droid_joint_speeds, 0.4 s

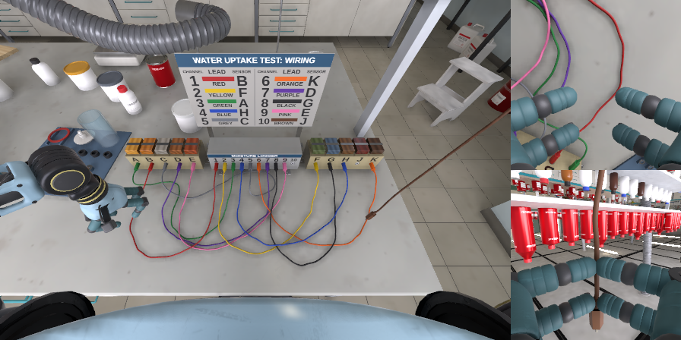R joints 145 61 -61 60 117 -95 -100, 366 -368 839, 73 66 -16, -67 74 0, 0, tips 19 -6 109, 19 7 109, -19 9 109, -19 -8 109. L joints 46 94 -67 133 77 -73 -14, 319 337 131, 0 0 -100, -56 83 0, 28, tips 19 22 109, 19 -22 109, -19 -22 109, -19 22 109. Torso joints 856. Base. Head 0 56. Camera 123 0 644, 56 0 -83, 0 -100 0

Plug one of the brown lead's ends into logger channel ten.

[0.06, 0.33, -0.03, 0.20, 0.32, -0.29, -0.01, 1.00, 0.000, 0.000, 0.000, 0.000, 0.000, 0.000, 0.000, 0.000, 0.000, 0.000, 0.000, 0.000, 0.00, 0.00, 0.01, 0.00, 0.01, -0.01, 0.00, 0.75, 0.000, 0.000, 0.000, 0.000, 0.000, 0.000, 0.000, 0.000, 0.000, 0.000, 0.000, 0.000, -0.003, 0.000, 0.000, 0.000, 0.00, 0.00]
